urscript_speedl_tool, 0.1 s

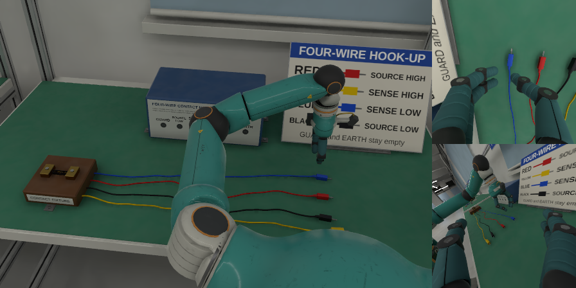R 532 589 695, -79 9 61, 60 37 71, 126, tips 0 -75 146, 12 74 147, -12 74 147. L 295 685 867, 10 99 8, -15 9 -98, 21, tips 0 20 146, 12 -18 146, -12 -18 146. Base. Camera 768, 1 60 80, 100 -2 0

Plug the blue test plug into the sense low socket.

speedl(in_tool([0.000, 0.000, 0.000, 0.00, 0.00, 0.00]), a=5) # right
rq_move(0) # right
set_thumb([0.000, 0.000, 0.000]) # right
set_index([0.000, 0.000, 0.000]) # right
set_middle([0.000, 0.000, 0.000]) # right
speedl(in_tool([0.004, 0.001, 0.084, -0.26, -0.08, 0.08]), a=5) # left
rq_move(213) # left
set_thumb([0.000, 0.000, 0.000]) # left
set_index([0.000, 0.000, 0.000]) # left
set_middle([0.000, 0.000, 0.000]) # left
set_base([0.000, 0.000, 0.00])
